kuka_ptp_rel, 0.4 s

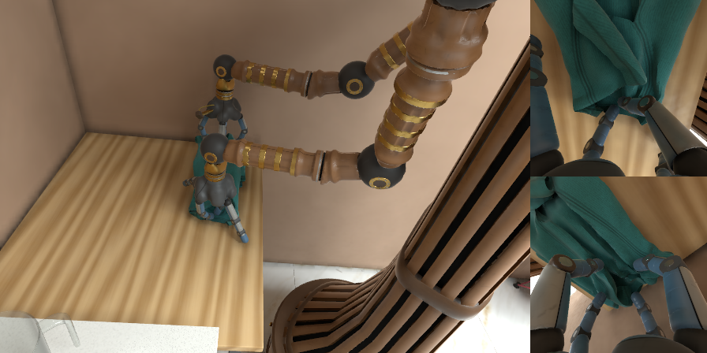R joints -22 31 1 57 0 -88 71, 711 7 98, 0 0 -100, 64 -77 0, 80, tips 0 -50 179, 50 0 179, 0 49 179, -50 0 179. L joints -92 19 116 94 -10 -83 60, 518 242 20, 9 -10 -99, -9 -99 9, 3, tips 0 11 179, 146 0 157, 0 -11 178, -144 0 160. Torso joints 624. Camera -21 806 827, 42 -65 -63, -78 -62 12

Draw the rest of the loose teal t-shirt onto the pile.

R: PTP_REL {A1 0.06, A2 -0.61, A3 0.01, A4 1.07, A5 0.00, A6 -0.46, A7 -0.08}
R: GRIP(80.7)
R: SET_index({index_x 0.9, index_y -0.1, index_z 0.1})
R: SET_middle({middle_x 0.0, middle_y 1.3, middle_z 0.1})
L: PTP_REL {A1 2.08, A2 2.88, A3 1.98, A4 1.16, A5 -2.07, A6 0.33, A7 -4.17}
L: GRIP(14.8)
